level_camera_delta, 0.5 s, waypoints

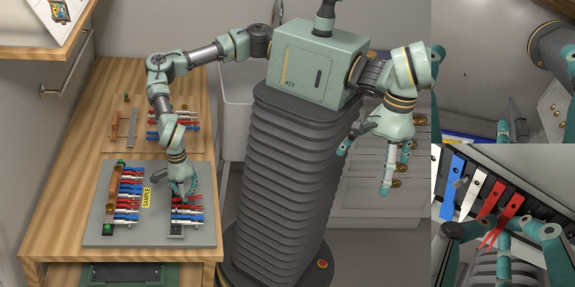R -31 961 1076, 20 98 -2, -5 4 100, 13, tips 0 -16 147, 11 8 146, -11 8 146. L 391 558 755, 0 100 0, -81 0 59, 142, tips 0 82 147, 71 -41 147, -71 -41 147. Base. Camera 1818, 4 57 82, 100 -7 0

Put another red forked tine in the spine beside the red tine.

R500506500500500500487t500507497i496496498m502496498 L500500500 B500500500
